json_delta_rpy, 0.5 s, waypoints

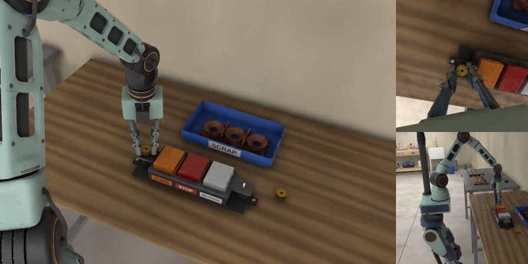R 481 53 934, 0 0 -100, 46 -89 0, 26. Base. Camera -139 -317 1660, 69 25 -68, 38 -93 4

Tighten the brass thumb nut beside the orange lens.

{"arm": {"position": {"x": 0.0, "y": 0.0, "z": -1.0}, "rotation": {"roll": -0.1, "pitch": 0.0, "yaw": -34.9}, "grip": 0.00}, "base": {"forward": 0.1, "left": 0.0, "turn_left": 0.0}}
